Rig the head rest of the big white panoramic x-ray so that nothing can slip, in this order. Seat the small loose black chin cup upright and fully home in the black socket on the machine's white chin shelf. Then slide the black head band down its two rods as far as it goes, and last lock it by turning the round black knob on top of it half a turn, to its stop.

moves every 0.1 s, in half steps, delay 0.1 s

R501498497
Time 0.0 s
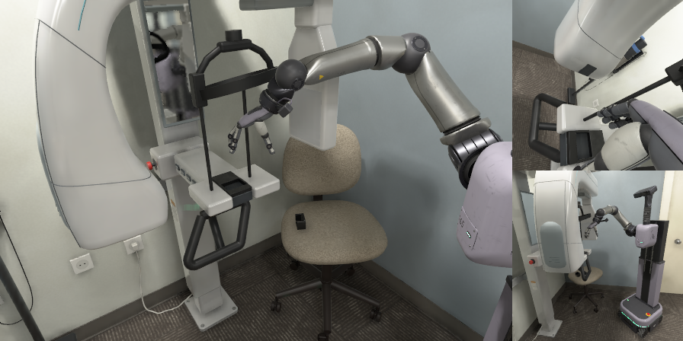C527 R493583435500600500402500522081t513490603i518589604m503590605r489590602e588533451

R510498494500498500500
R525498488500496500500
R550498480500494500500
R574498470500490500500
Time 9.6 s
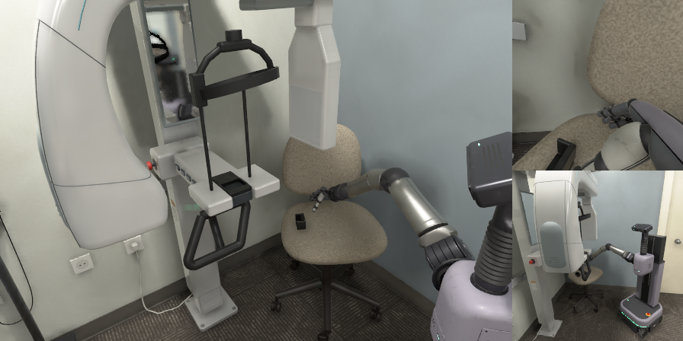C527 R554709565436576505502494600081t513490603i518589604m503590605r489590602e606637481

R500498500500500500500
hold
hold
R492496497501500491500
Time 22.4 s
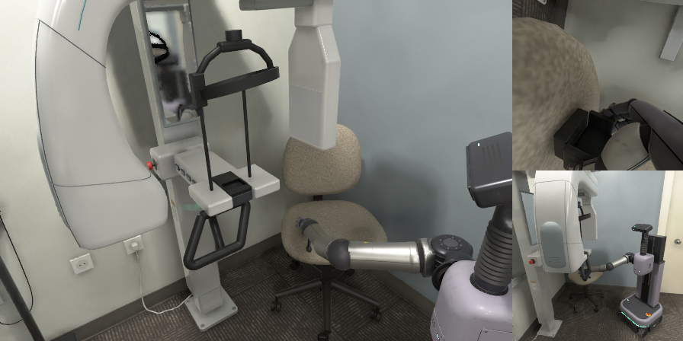C527 R547727546554562557427500569062t514504605i517578605m503579605r490579602e555670437

R482432477t500526497i500485500
R490454485t500524498m500493500
hold
Rt499524498i500486501
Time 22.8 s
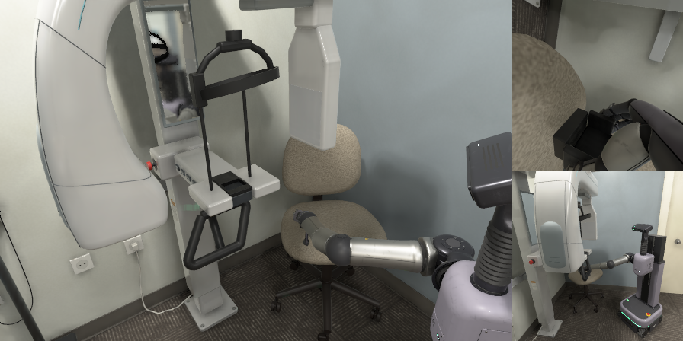C527 R545717543554562557427500568063t513503605i517578605m503579605r490579602e553664434

Rt499523498r500495500
Ri500487501
hold
R493494488497496499500t499525497i500485500
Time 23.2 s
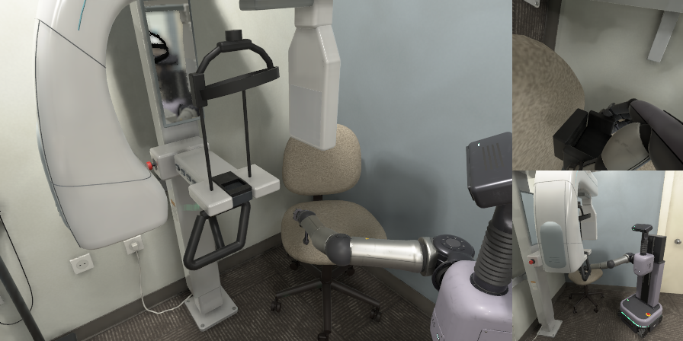C527 R545716543554562557427500569063t513503605i518578605m503579605r489579602e553664434

R478490472494488496500
R458482446487474495500
R436474418481460490500
R417468396478448487500t500524499i500488501m501494500
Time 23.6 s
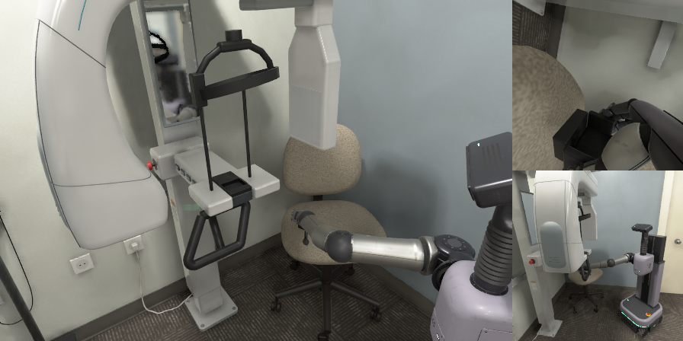C527 R540715538550563559421505562063t513503604i518578605m503578605r489578602e553651432

R408464384475442486500t500521499i500489501
R410464379475442486500t500520499i500490501m501495500
R416462374478442487500t500521499i500488501
R423464369481444490500t500524498i499487500m500494500
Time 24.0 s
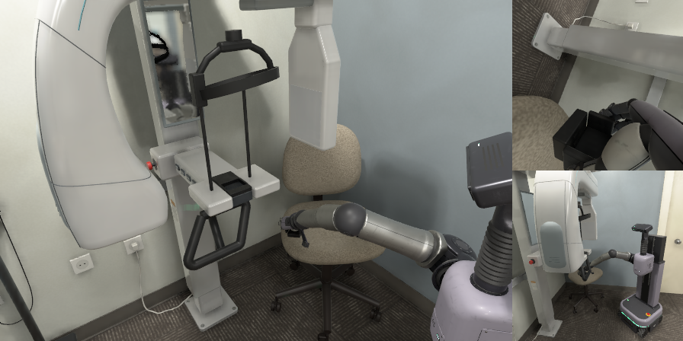C527 R525710519535568564407519532063t513503604i518578606m504579605r489578602e560630430

R429462363484448493500t500525498i499486500m500493500
R436462360487450495500t501526498
R441462355488450496500
R449464354491452499500t501525498
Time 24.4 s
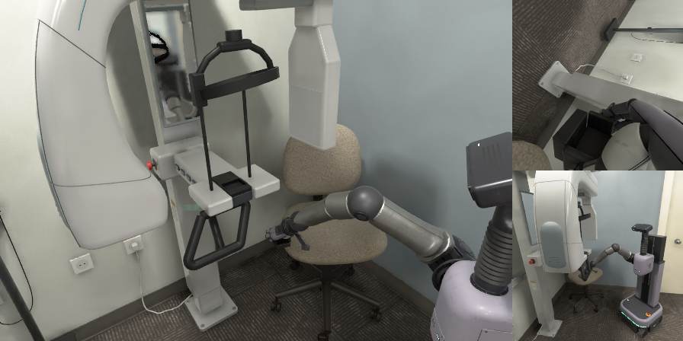C527 R512704496518573566403524500063t513503604i517578605m503578605r489578602e567618426

R457464351495456504500i500487500
R467464349499460509500
R472462347500460511500
R481462346502462514500t500524498i500488500m500494499e552456494
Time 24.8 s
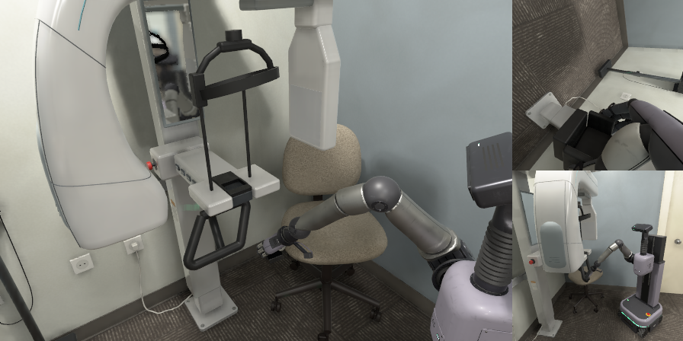C527 R504698471498574567406521474063t513503604i518578605m503578605r489578602e575609421

R489464347504466520500t500523499e553458509
R500464347506470526500m500495500e552464516
R508462345506472530500t500522499i500489501e545470514
R509464358505474528500t500521499e535480505
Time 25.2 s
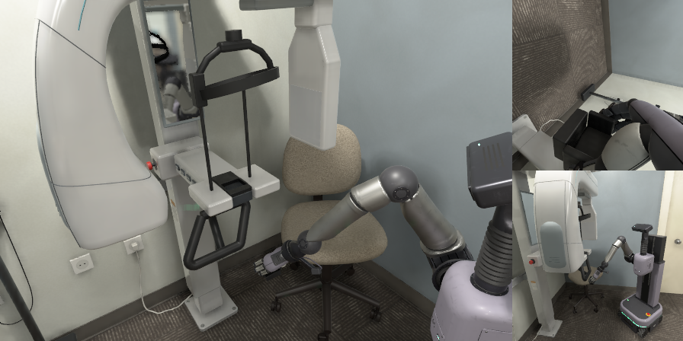C527 R501692445476571567411511456063t513503605i518578605m503579605r489578602e583602422

R508472382503478524500t500522499i500488501m500494500e521488498
R506482420502486516500t500525498i500486501m500493500r500495501e511494495
R504490457502492510500t500527497i499485500e503496497
Rt501529496i499484500m500492499e502498499
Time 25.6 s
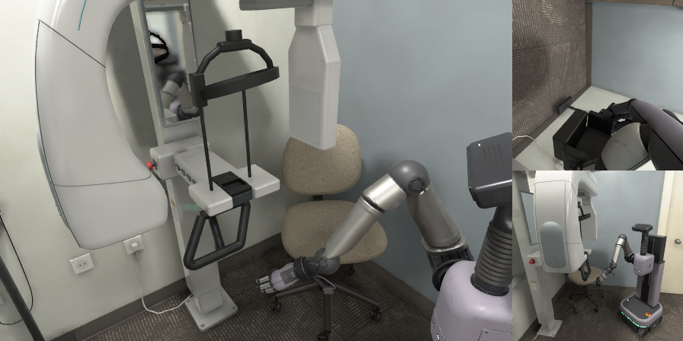C527 R502687426459565565416501446063t513503605i518578606m503578605r489578602e586601421

Rt501530496
Rt500528496
Rt500527497i500485500m501493500r500496500
Rt500525498i500486500
Rt500522499i500488501m500494500
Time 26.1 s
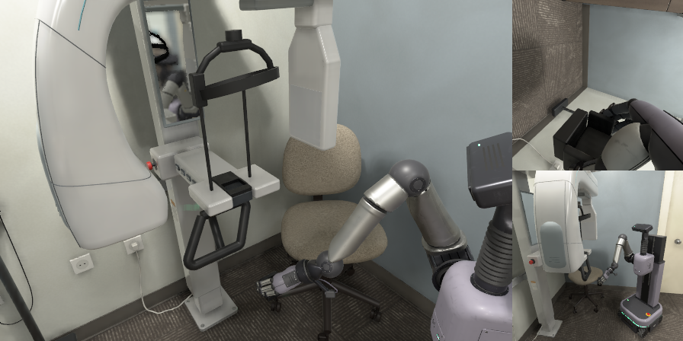C527 R502687425458564564416500445063t513503604i518578605m504578605r489578602e586601421

Rt499520499i500490501m500495500
R500500500t499518499r500497500
Rt500521499i500489501
Rt500523498i500487500m500494499r501496500
Rt500524498m500494500
Rt500525498
Rt500524498
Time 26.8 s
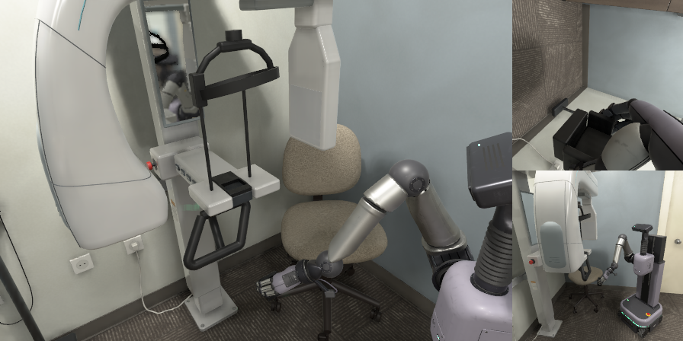C527 R502687425458564564416500445063t513503604i518578605m503579605r490579602e586601422

Rt500522499i500488501
R501496497
R501490497e500490500
R499480498e500480500
R499470498t500525498i499487500e498470501
R500462500t500527497i499486500m500493499r500495500e498462501
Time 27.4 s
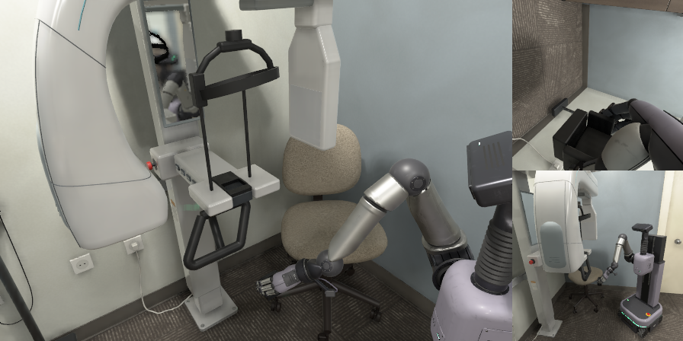C527 R502685425458564564416500445063t513503605i518578606m503578605r490579602e586598421

R502456499i500485500m500493500e498454501
R502448499i500486500e500448500
R501440497t500526498e504444498
R499432498t500524498e510440494
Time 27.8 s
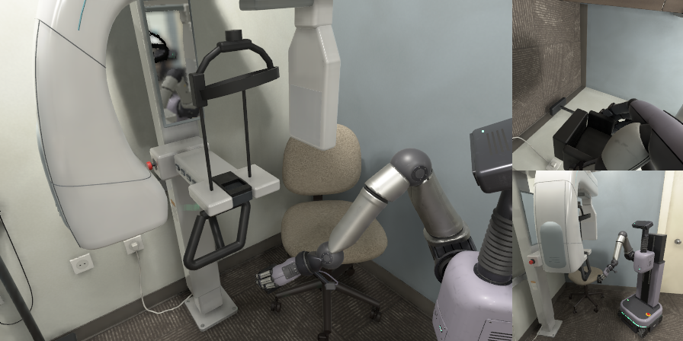C527 R502677425458564564416500445063t513503604i518578605m503579605r489578602e586590421

R499436498i500487501e507442495
R500438500t500523498m501494500e506444498
R502444499e502446499
R502446499e502446499
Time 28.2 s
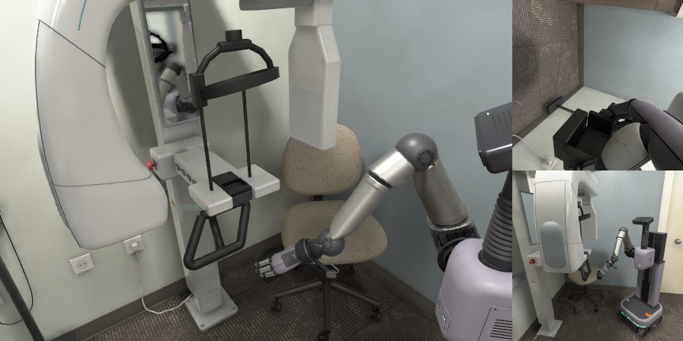C527 R502667425458564564416500445063t513503605i518578606m503579606r489578602e587580421

R502446499t500524498e500446500
R499444498e500446500
R499446498e498446501
R499446498e500446500
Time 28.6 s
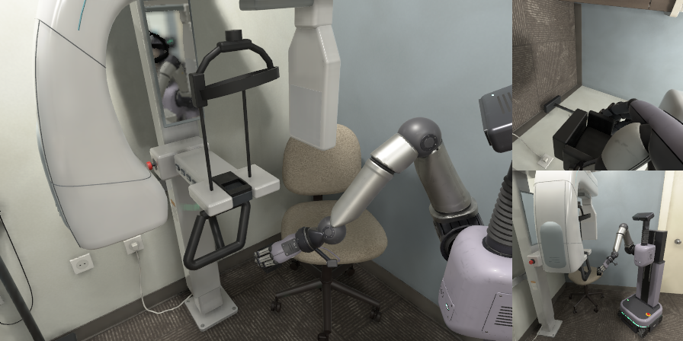C527 R502657425458564564416500445063t513503605i518578606m504579606r489578602e587571421

R502448499e500448500
R502448499e500448500
R502448499e498448501
R499444498t500525497i499486500e500446500
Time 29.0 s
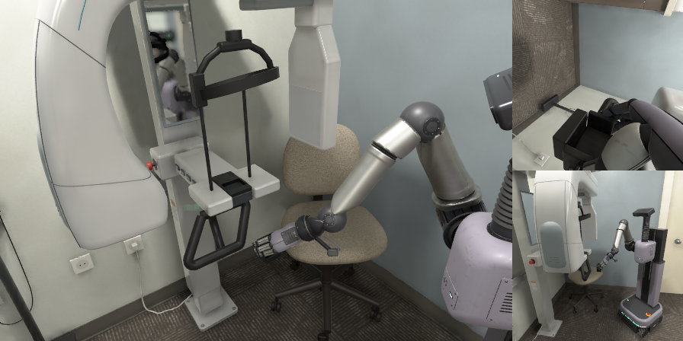C527 R502649425458564564416500445063t513503605i518578606m504579606r489578602e587562421

R499446498e500446500
R501446497e500448500
R501446497e502446499
R502446499t500523498i500487500e500448500
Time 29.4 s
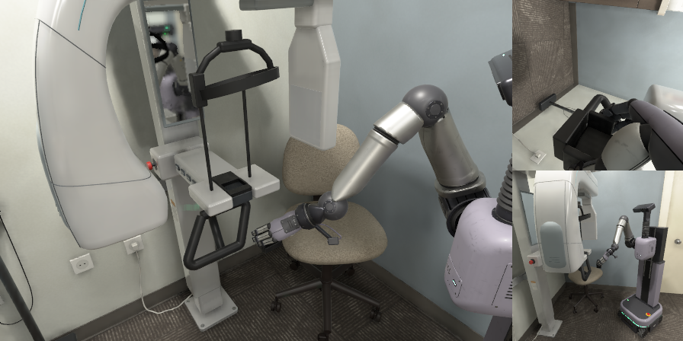C527 R502640425458564564416500445063t513503604i518578605m504579606r489578602e587553421

R500446500t500522499i500489501m500494500e500448500
R500448500t500521499e498448501
R501446497t500518500i500491501m500495500r500496501e500448500
R501448497m500496500e498448501
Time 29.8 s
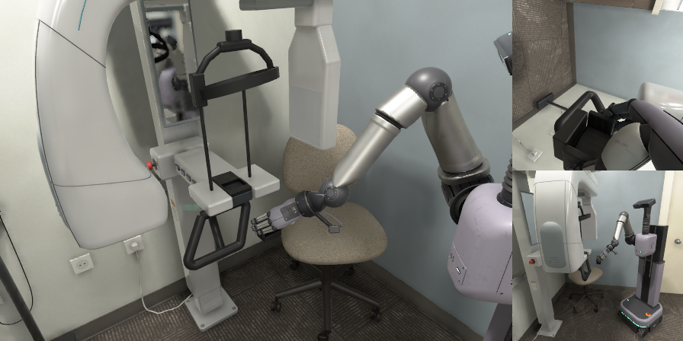C527 R502631425458564564416500445063t513502604i518578606m504578606r489578602e587544421

R501446497t500520499i500490500e500448500
R502446499t501524498i499488500m500494499e500448500
R500446500t501528497i499485500m500492499e502448499
R500448500e500450500
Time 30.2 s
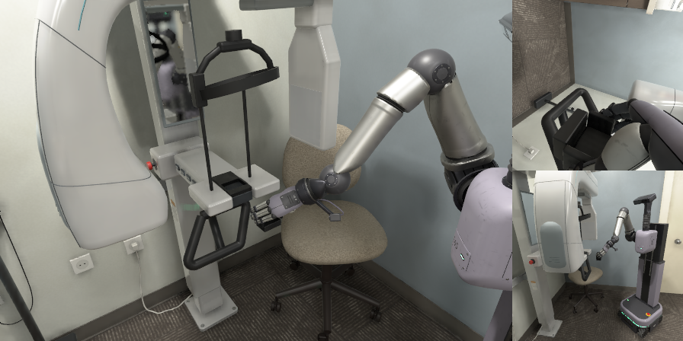C527 R502622425458564564416500445063t513503604i518578605m503578605r489579602e587535421

R499450498e498450501
R501448497t500526498i500486501m500493500e498448501
R501444497e500446500
R501446497t500524498i500487501m500494500e500446500
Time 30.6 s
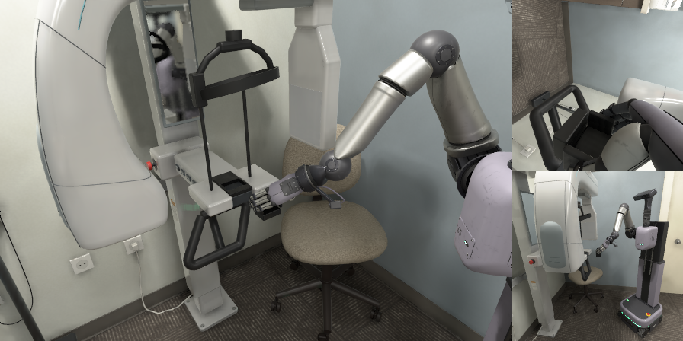C527 R502613425458564564416500445063t513503605i517578605m503579605r489579602e587526421

R501446497m500493500r500496500e500448500
R501448497t500526497i500485500e500448500
R500448500e500448500
R500450500e498450501
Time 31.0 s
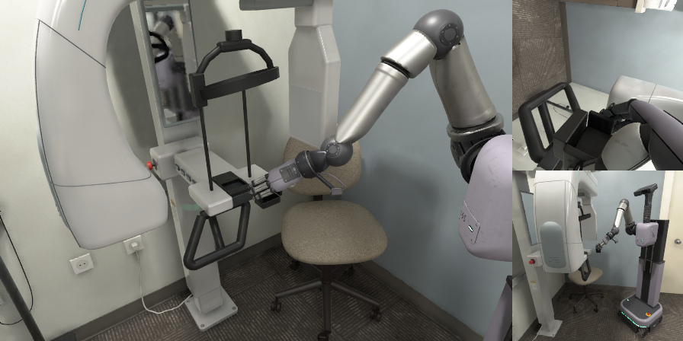C527 R502604425458564564416500445063t513503605i518578605m503579605r489579602e587517421

R502456499e493452505
R501464497t500524498i500486501e491460506
R501474497e493470505
R499484498t499522499i500487501m500494500e498484501
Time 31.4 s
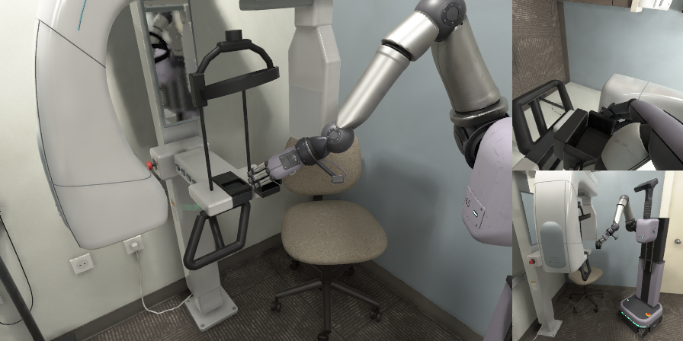C527 R502597425458564564416500445063t513503605i518578605m503579605r489579602e586510422

hold
Rt500524498
Rt500527497i500486500m501493500
Rt501531496i500483500m501491500r501495500
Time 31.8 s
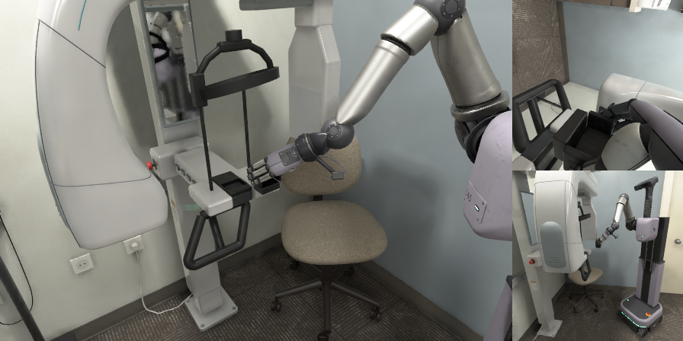C527 R502596425458564564416500445063t513503605i518578606m504578606r489579602e586509422

Rt501530496
Rt501529496i499484500m500492499
R500498500t501528497i499485500r500495500
R491502510
R478508526t500526498i500486501m500493500
R461518546t500524498i500487500m500494500
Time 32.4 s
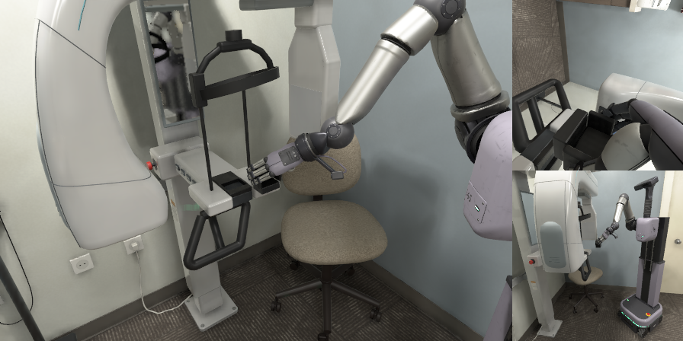C527 R501596426458564564416500445063t513503605i518578605m503578605r489578602e585510423

R446524563498498501500
R439528572
R438528577499498503500t500523498i500488501r500496500
R445524572
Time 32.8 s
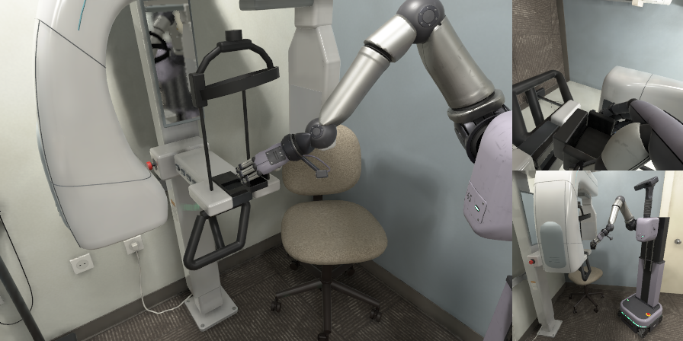C527 R492600437457565563417499445063t513503604i518578605m503579605r489578602e578517432

R453520565501500502500t500521499m500494500
R457516559
R460512555t500522498
R467510546t500524498i499487500
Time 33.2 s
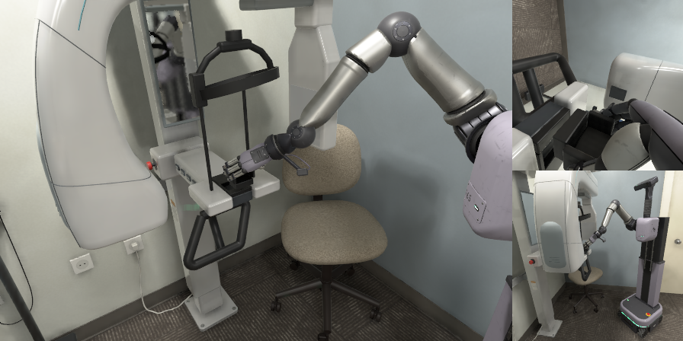C527 R483604448457564563417499445063t513503604i518578606m503579606r489578602e574523439

R474508537t500525498i499486500m500493500r500495500
R485504521
hold
hold
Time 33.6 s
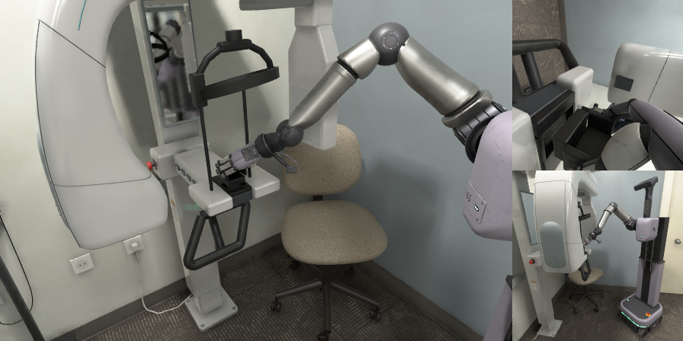C527 R479606455457564563417499445063t513503604i517578605m503578606r489578602e572527442

Rt500524498i500488500
hold
hold
Rt499522499i500488501m500494500
hold
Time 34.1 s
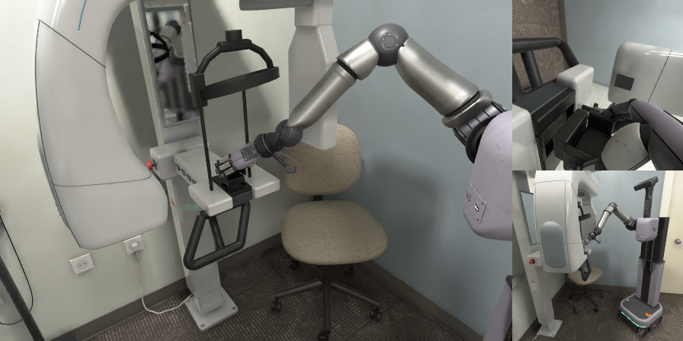C527 R478606455457564563417499445063t513503604i517578605m503578606r489578602e572527442

R502496495
Rt500523498
Rt500528497i500485500m501493499
Rt500530496i500484500m501492499r501495501
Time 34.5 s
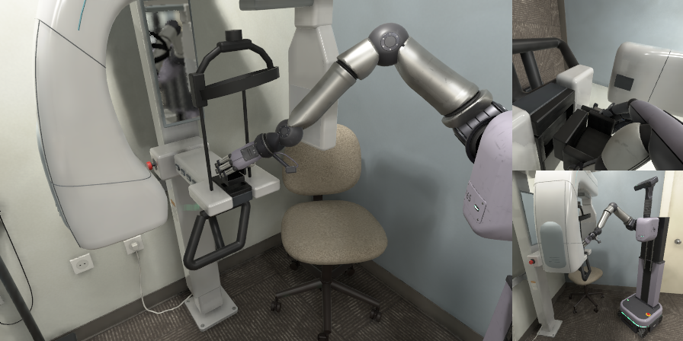C527 R479606454457564563417499445063t513503605i517578605m503578606r489578602e572527442

Rt500529496
Rt500527497i500485500m500493500
hold
R501500497t500523498i500488500m500494500r500496500
R502502499r500497500
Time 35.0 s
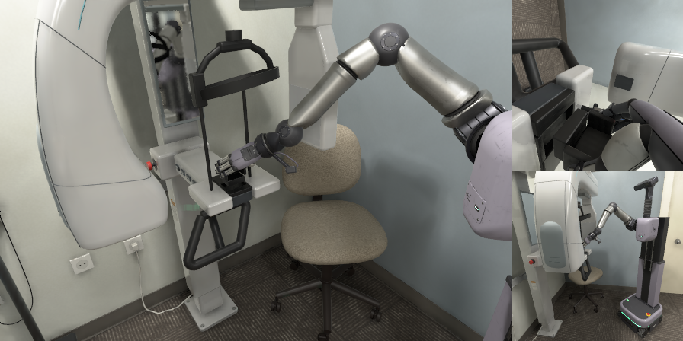C527 R479606454457564563417499445063t513503604i518578605m503578605r490578602e572527442

R502506499499500498500t500521499i499489501
R502508499m500494500
R501512497t500520499
R501512497t500521499
